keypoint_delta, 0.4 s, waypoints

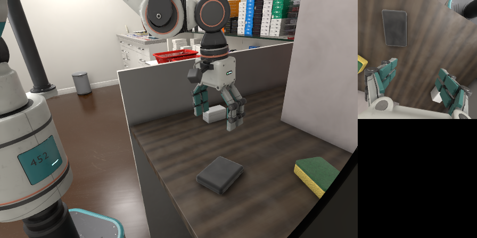R 85 253 505, 6 100 5, -61 0 79, 106. Camera 1163, -3 45 89, 100 7 0

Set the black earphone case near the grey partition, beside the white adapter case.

R496511391500501501476502481
